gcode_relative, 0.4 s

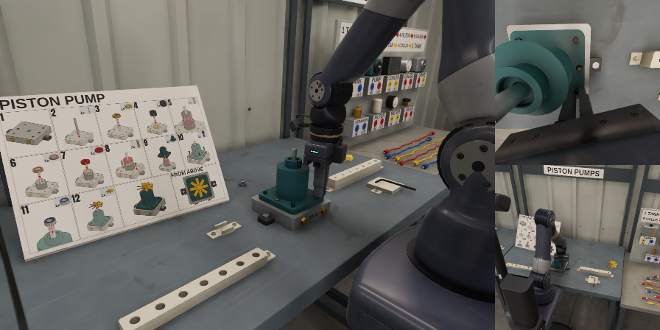R 359 -35 55, 0 0 -100, 27 -96 0, 9. Base. Camera -19 519 352, 70 -62 -34, -66 -75 1

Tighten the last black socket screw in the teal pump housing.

G91 G1 X1.2 Y-2.4 Z0.6 A0.0 B0.1 C29.4 S23.2
